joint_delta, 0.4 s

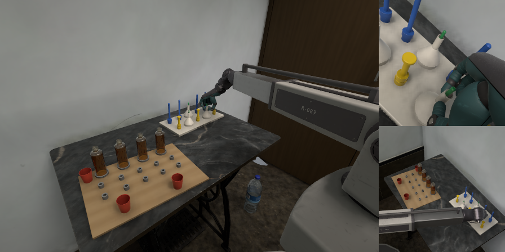R joints 11 85 255 30 -65 -45, 836 -54 57, -11 10 -99, 87 48 -5, 0, tips 18 33 104, 19 60 104, 7 32 73, -8 29 68, -16 31 59. Torso joints 561. Base. Camera -5 488 499, 78 -40 -48, -45 -89 1

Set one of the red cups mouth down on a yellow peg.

R500500500500500500510t500492500i499509501m500502511r500501503l499500505 B500500500
